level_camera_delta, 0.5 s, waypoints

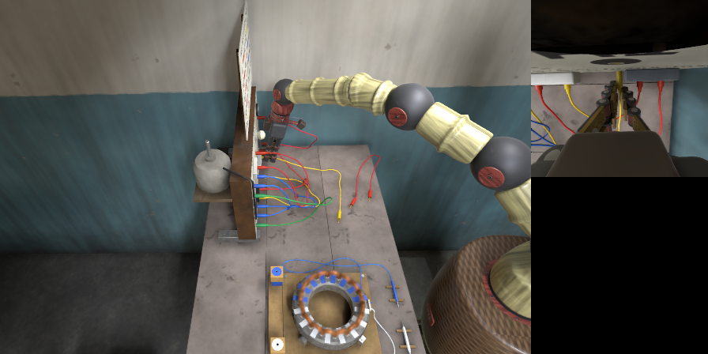R -14 910 963, -21 98 -3, 0 3 100, 7. Base. Camera 984, -2 73 69, 100 3 0

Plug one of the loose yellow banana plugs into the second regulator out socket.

R499501501500500500515 B501500501
